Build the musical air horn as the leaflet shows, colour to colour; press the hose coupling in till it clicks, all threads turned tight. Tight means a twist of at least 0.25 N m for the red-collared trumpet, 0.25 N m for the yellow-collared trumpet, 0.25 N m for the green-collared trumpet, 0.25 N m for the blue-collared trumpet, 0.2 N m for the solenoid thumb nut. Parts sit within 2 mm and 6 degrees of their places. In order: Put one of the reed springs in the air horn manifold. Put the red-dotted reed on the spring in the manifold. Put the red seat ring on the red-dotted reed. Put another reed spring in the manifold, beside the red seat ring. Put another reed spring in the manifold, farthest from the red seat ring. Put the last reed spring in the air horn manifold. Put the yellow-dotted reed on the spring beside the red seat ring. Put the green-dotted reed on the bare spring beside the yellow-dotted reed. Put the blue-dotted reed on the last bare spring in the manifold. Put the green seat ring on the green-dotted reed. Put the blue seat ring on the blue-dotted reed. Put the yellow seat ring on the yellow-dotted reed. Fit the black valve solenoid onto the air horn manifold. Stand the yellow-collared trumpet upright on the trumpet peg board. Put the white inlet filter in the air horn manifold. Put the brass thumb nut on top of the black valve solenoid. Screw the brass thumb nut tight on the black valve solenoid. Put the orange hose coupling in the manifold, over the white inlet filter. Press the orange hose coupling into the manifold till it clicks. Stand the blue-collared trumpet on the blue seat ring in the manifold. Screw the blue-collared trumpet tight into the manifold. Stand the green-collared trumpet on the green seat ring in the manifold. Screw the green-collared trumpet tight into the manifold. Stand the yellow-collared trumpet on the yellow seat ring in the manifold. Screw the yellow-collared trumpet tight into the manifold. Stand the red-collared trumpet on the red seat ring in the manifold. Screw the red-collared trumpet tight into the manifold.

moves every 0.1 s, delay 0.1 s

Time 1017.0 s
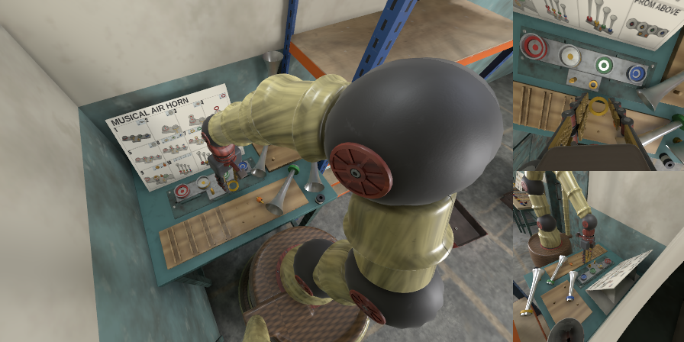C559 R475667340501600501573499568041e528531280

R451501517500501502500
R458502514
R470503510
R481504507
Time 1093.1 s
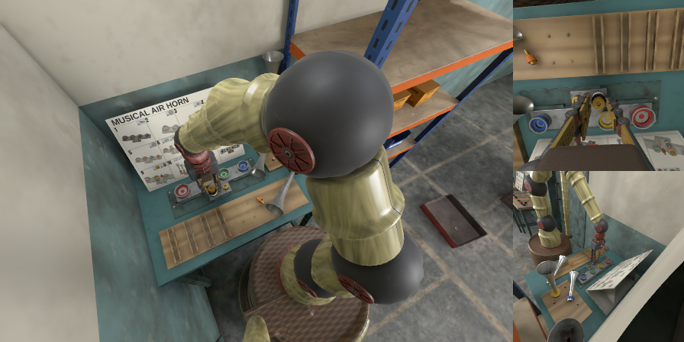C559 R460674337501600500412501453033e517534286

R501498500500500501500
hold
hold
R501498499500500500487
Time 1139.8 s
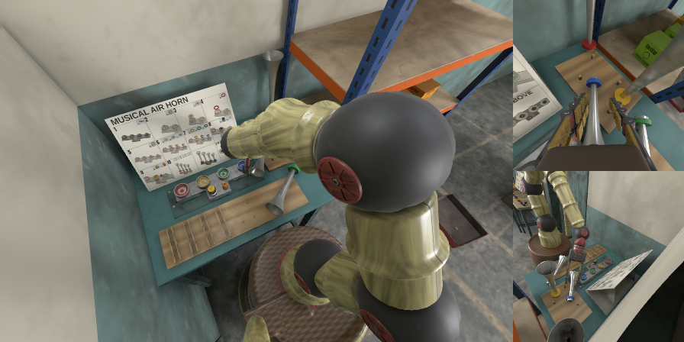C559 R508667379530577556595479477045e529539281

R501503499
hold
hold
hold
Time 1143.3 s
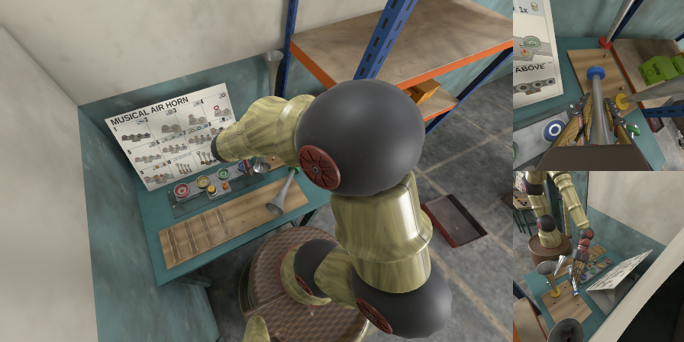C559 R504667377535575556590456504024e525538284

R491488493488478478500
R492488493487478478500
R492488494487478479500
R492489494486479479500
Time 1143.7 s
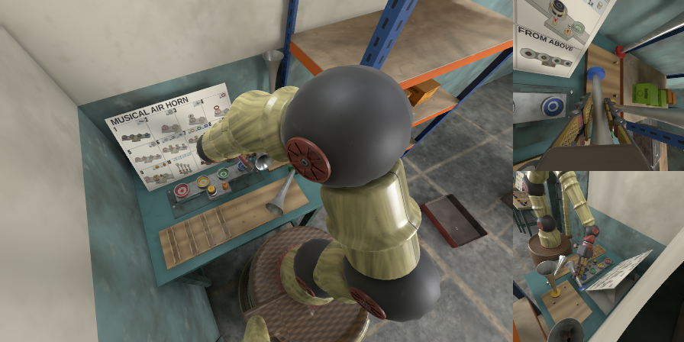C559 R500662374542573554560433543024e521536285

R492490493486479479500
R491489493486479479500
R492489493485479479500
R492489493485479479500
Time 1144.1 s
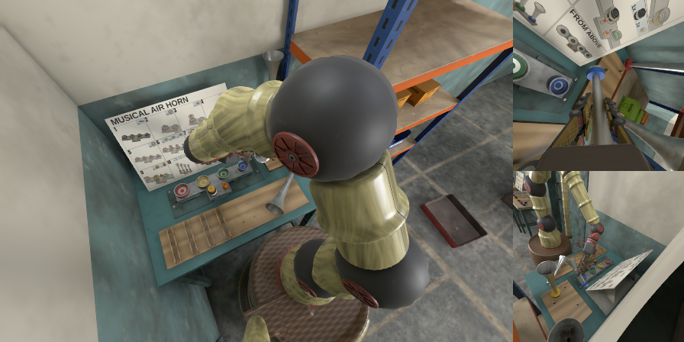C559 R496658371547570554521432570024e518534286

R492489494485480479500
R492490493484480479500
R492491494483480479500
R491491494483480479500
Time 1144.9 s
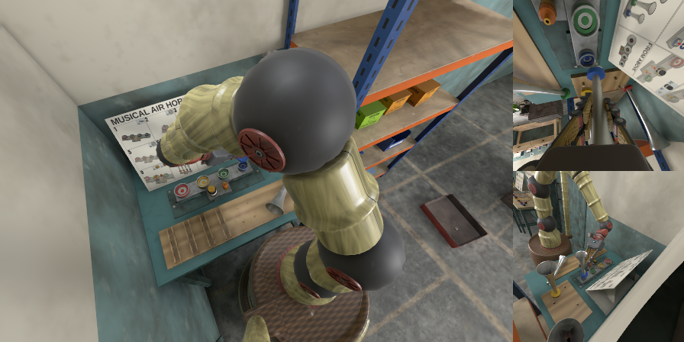C559 R488651366558563552445483582024e509534287

R499506497494493493500
R501507499498498498500
hold
R501499499
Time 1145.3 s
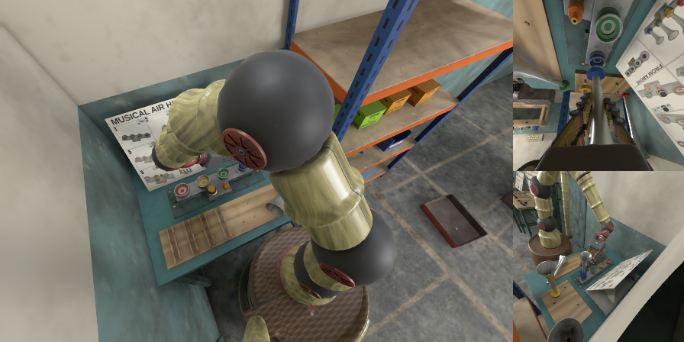C559 R487652365559561552434500575024e506535289

hold
hold
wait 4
R502503499502500501500
R503507498503500502500
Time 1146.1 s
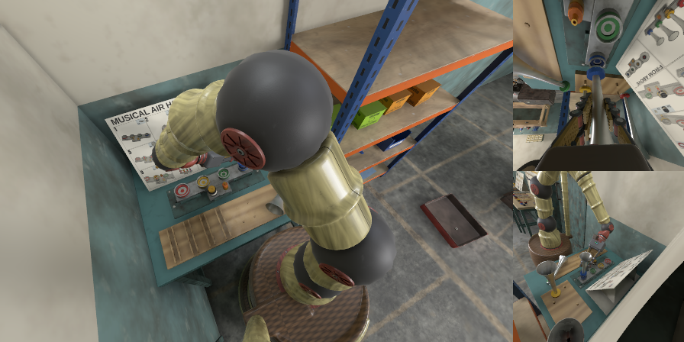C559 R486653365559562552434500575024e506535289

R503508498503500502500
R502506498
R502504499501500501500
R501504499
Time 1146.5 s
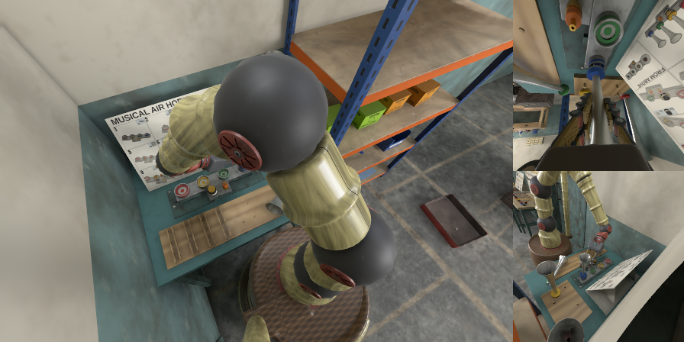C559 R487656364558561554435496576024e505536289

R501503500
R501505500
hold
hold
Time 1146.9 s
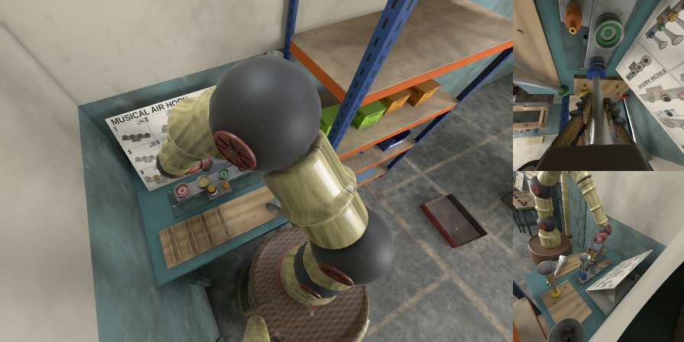C559 R487657365559560554435496575024e503537290

R502500501
R501496501
R500496502
R500496501
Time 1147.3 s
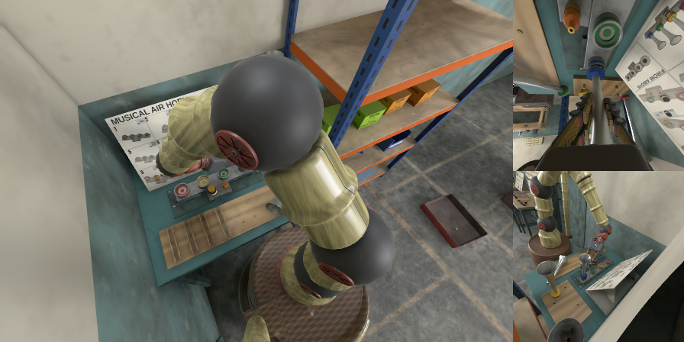C559 R487657365558561554435496575024e504536290

R500498500
R500500499
R501501499
R502501499
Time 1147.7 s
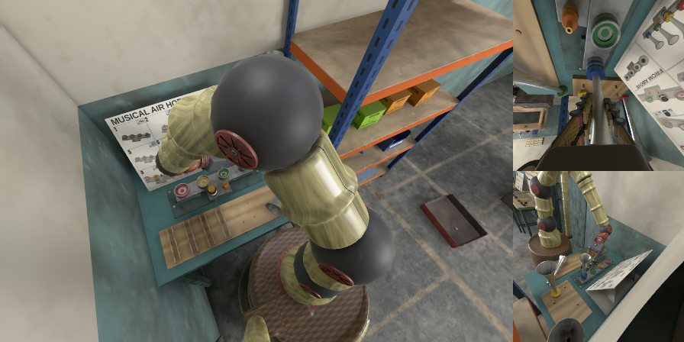C559 R486657365558561554435495575024e504536290

R502501499
R501501499
hold
hold
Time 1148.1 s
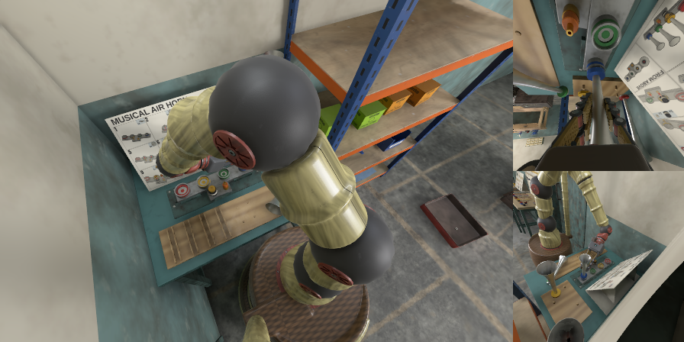C559 R486658365558561554435495575024e504537290

R501501500500500500540
R501501500500500500540
R501501500500500501540
R501501500500500501540
R501501500500500500540
R502500500500500500540
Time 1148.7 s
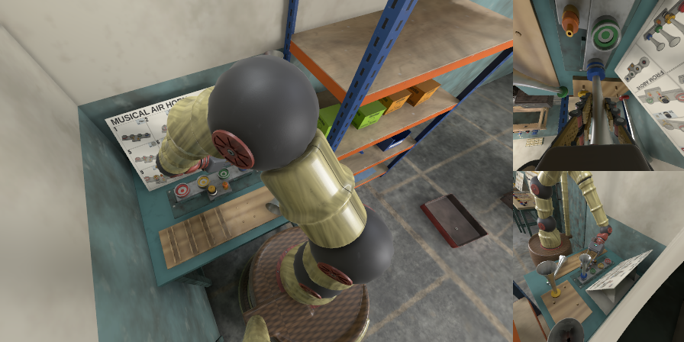C559 R486658365558561554435495575027e503537290

R502498499500500501540
R502497499500500501540
R502498499500500500540
hold
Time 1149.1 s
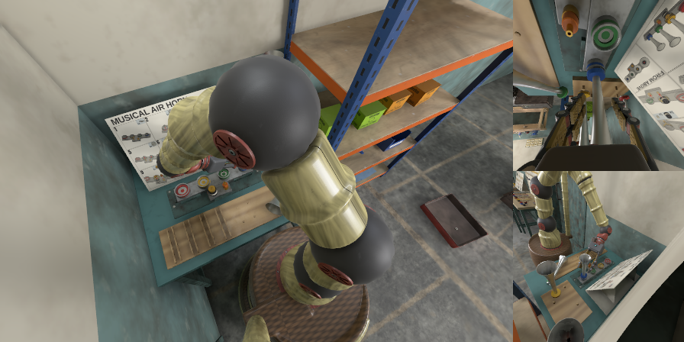C559 R486658365558561554435495575060e504537290

hold
hold
hold
hold
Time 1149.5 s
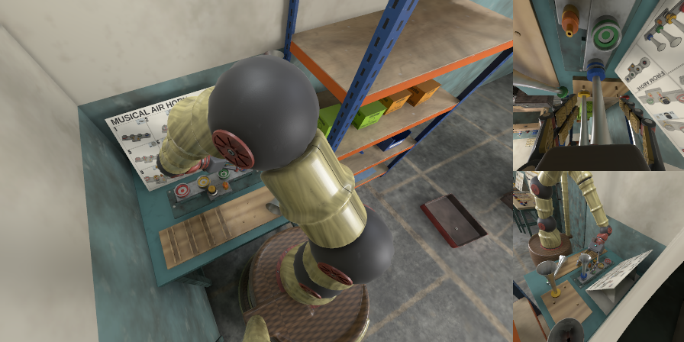C559 R486658365558561554435496576087e503537290

R497496496
R490492489
R483482482498500503500
R479469479493500509500
R483456483486500515500
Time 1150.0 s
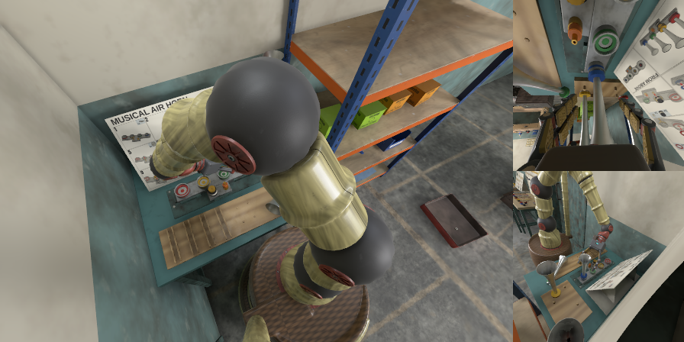C559 R482655361557562553434495575087e504536287

R492448490480500521500
R501448499477501525500
R508453507476501526500
R515466515476500525500
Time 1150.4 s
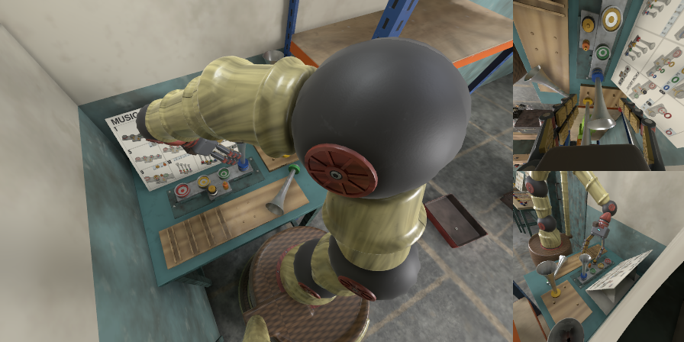C559 R478637357537586535436497577087e525526278

R524481523478500524500
R526494524483500520500
R520503517489500513500
R511505508495500506500
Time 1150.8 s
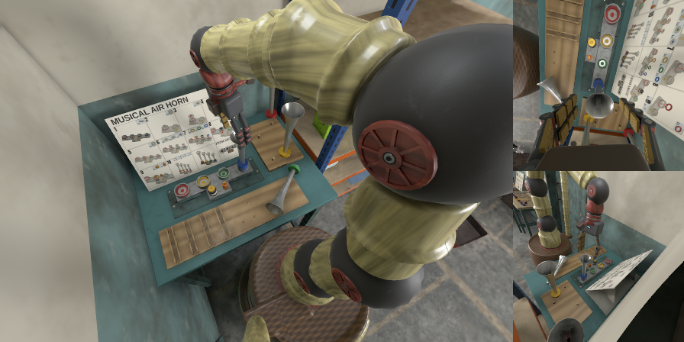C559 R485628364505600505436500577087e533524277

hold
hold
hold
hold
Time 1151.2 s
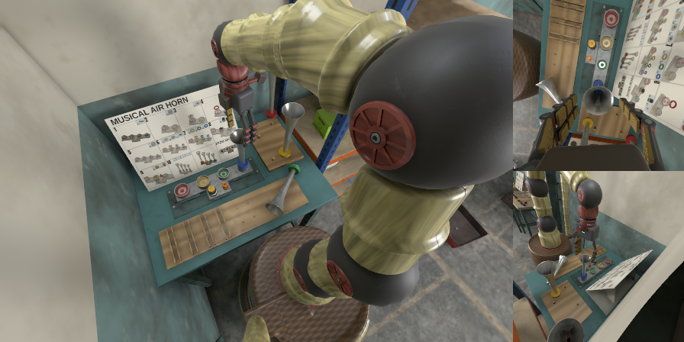C559 R487630366500600500436500577087e533525279

hold
hold
hold
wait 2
R501504499
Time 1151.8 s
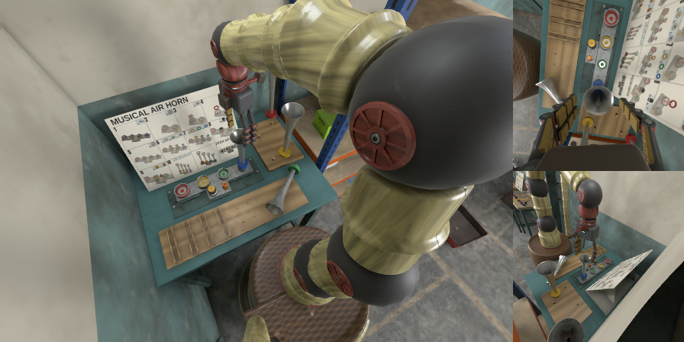C559 R487630366500600500436500577087e533525279

R501509499
R501512499
R501509499
R502505499
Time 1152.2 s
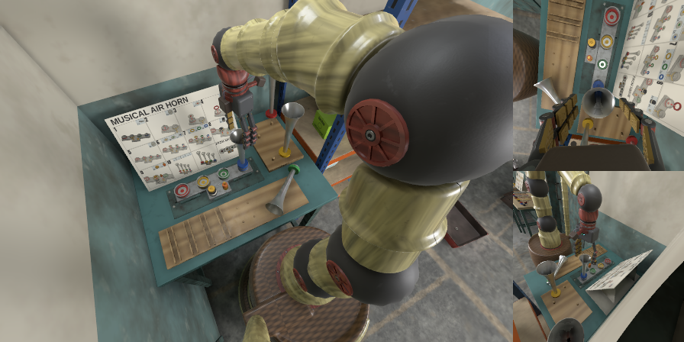C559 R487633366500600500436500577087e532525280

hold
hold
hold
R501498500500500500476
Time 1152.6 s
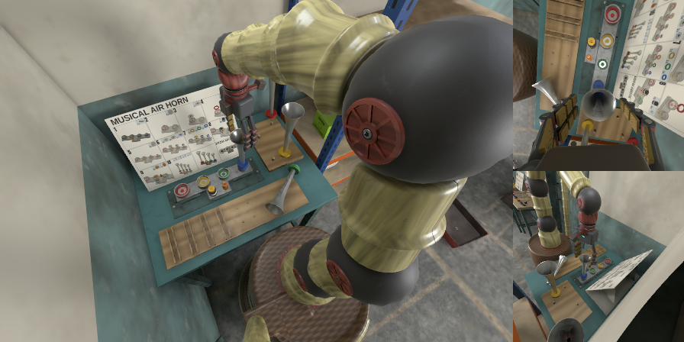C559 R487635366500600500436500577087e532525281

hold
hold
R501499499
hold
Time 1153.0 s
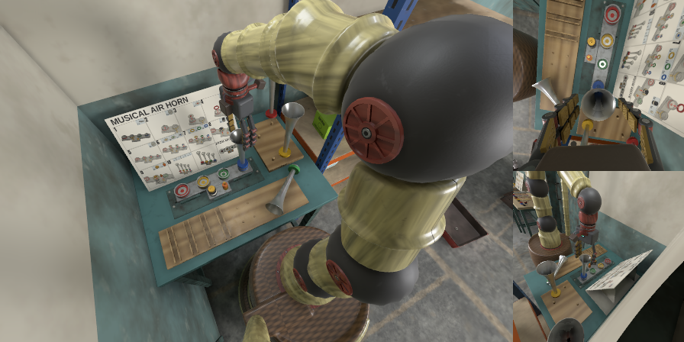C559 R487635366500600500436500577078e532525281

hold
hold
hold
R502498499500512500500
R502498499500535500500
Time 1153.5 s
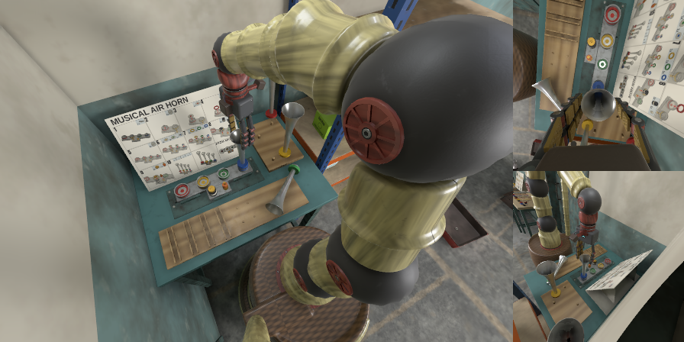C559 R487635366500600500436500577066e532525281

R502499499500552501500
R501499499500558501500
R501499499500559501500
R501499499499559500500
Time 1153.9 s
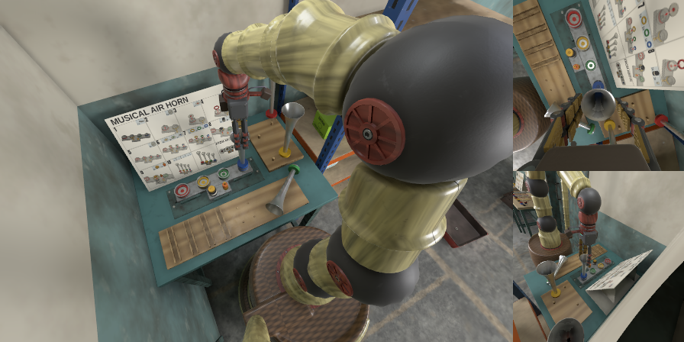C559 R487635366500600500495500600066e532525280

R502499499499558500500
R501499499499558500500
R501499500500559501500
R502499500500559501500
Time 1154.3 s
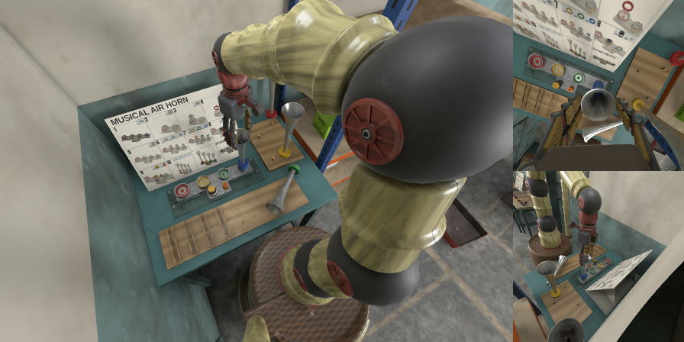C559 R487635366501600500572500570066e532525281

R502499499500559501500
R501499500500559501500
R501499500500558501500
R502498500500558501500
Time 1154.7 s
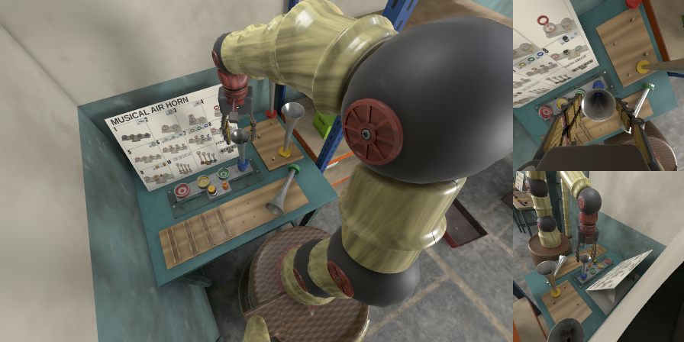C559 R487635366501600500600499492066e532525281

R502499500500559501500
R501499499500559501500
R501499499501559501500
R501499500501558500500
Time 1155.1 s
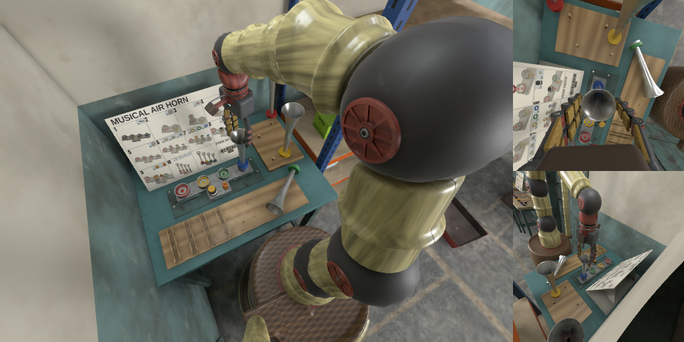C559 R487635366500600499568499427066e532526281

R501499500500558500500
R501498500500559500500
R502499500500559501500
R502499500500558500500
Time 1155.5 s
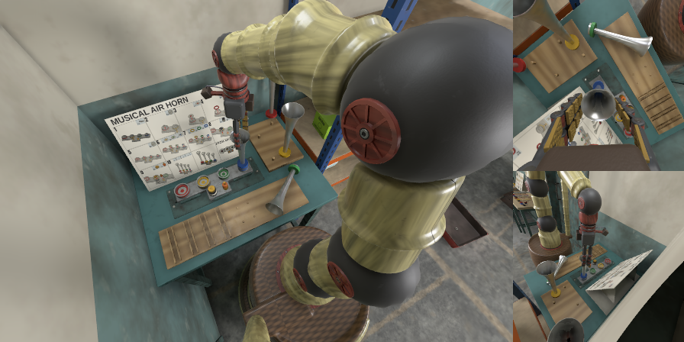C559 R487635366500600500479500402066e532526281

R502498500500546500500
R501498500500524500500
hold
hold
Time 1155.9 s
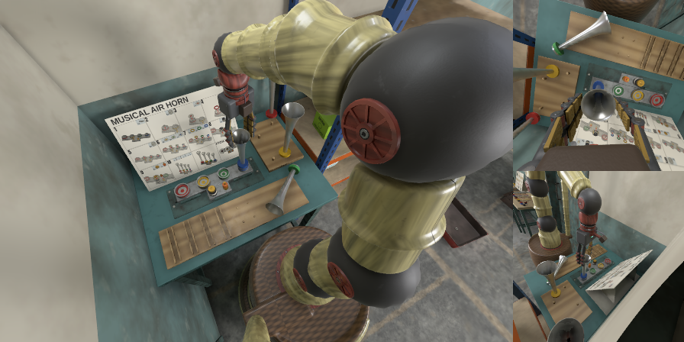C559 R487635366500600500426500433066e532526281

hold
R502498500501499500510
hold
hold
R502498500500500500500
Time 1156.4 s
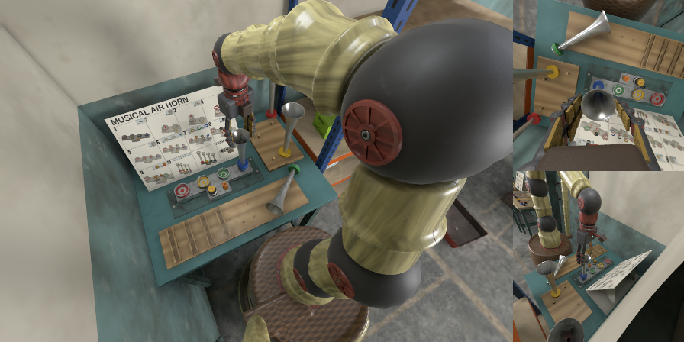C559 R487635366500600500425500433066e532526281

hold
hold
hold
hold
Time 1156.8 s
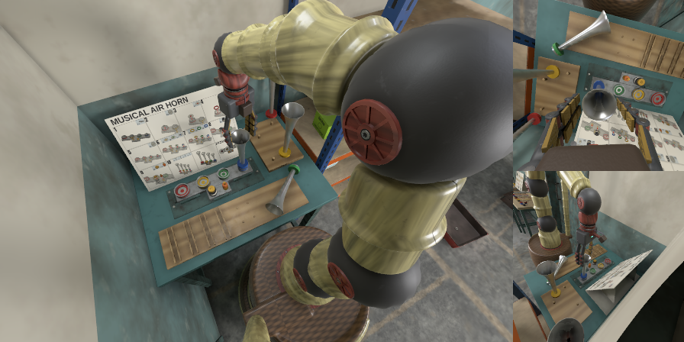C559 R487635366500600500425500434076e532526281

R501499499500487500500
R501499499500465500500
R501499499500448500500
R501498499500443500500
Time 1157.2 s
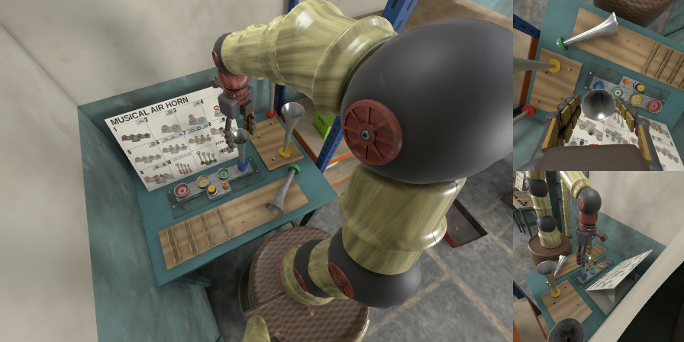C559 R487635366500600500442500419076e532526281

R502498500500442500500e498497504
R502498500500442500500
R502499499500442500500
R501500499500442500500
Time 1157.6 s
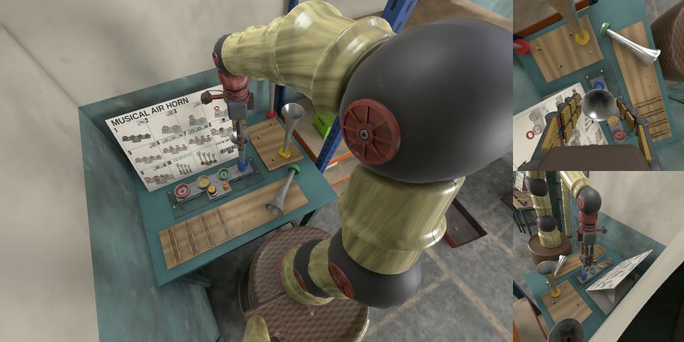C559 R487636366500600500522500402076e532526281

R501498499500442500500
R501498500500442500500
R502499499500442500500
R502499499500442500500
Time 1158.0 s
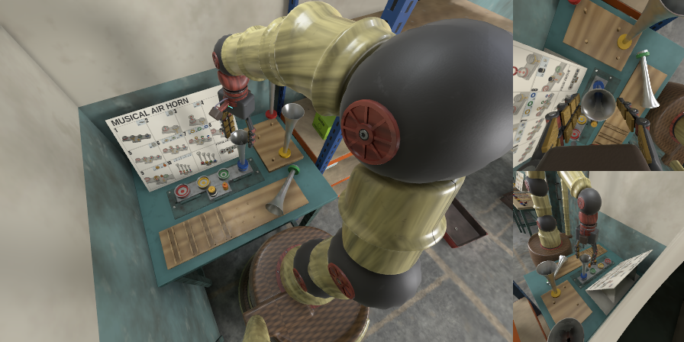C559 R487636366500600500587500451076e532526281

R502498499500442500500
R501498500500442500500
R501498500500443500500
R501499500500443500500
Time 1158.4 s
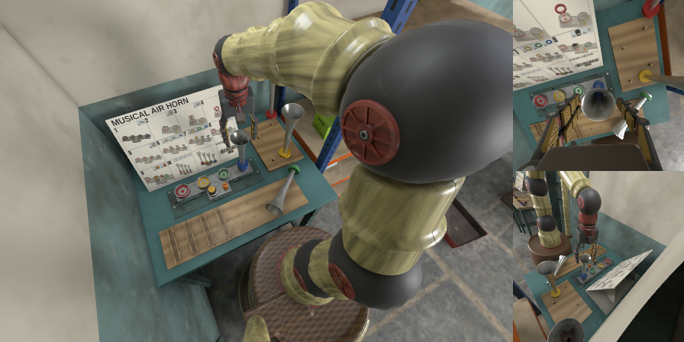C559 R487636366500600500594500533076e532526281

R502499499501442500500
R502499499501442500500
R501498499500442500500
R501498500500442500500
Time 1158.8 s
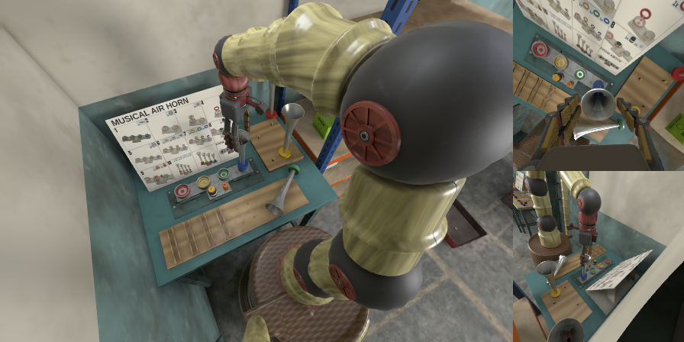C559 R487636366500600500539500592076e532526281

R501498500500442500500
R501498500500442500500
R501498499500442500500
R501499499500442500500
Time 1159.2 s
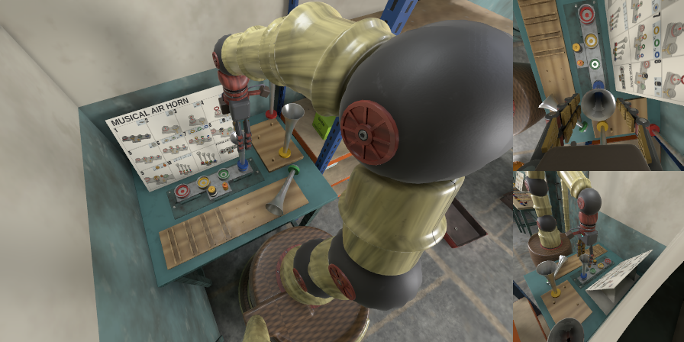C559 R487636366500600500457501590076e532526281

R502499499500455500500
R502499500500477500500
hold
R501498500
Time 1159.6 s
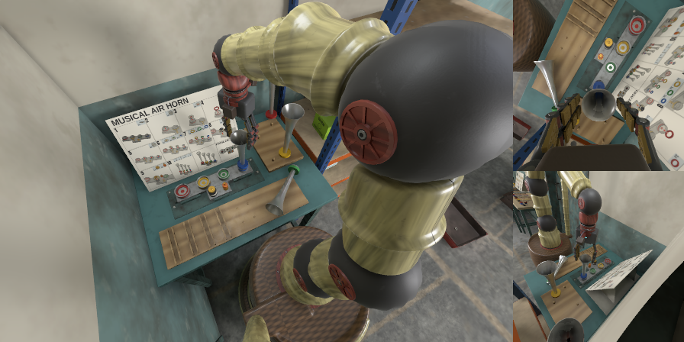C559 R487636366501600499412501548076e532526281

R501498499
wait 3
R502499499
hold
hold
